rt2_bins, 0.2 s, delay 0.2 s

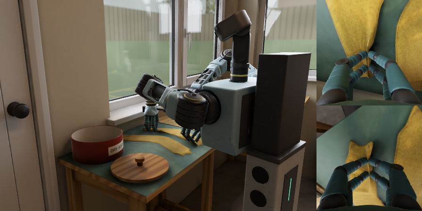R 312 -51 14, 0 0 -100, 27 96 0, 0, tips 19 -10 128, 19 5 126, -19 8 128, -19 -8 128. L 565 -11 17, 0 0 -100, -51 86 0, 0, tips 19 4 132, 19 -11 132, -19 -11 131, -19 6 132. Base. Camera -448 830 466, 73 -64 -24, -66 -75 -1

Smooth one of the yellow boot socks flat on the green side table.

0 128 129 134 128 128 128 255 128 128 128 128 128 128 128 128 128 128 128 128 128 128 134 128 128 128 255 128 128 128 128 128 128 128 128 128 128 128 128 128 128 128
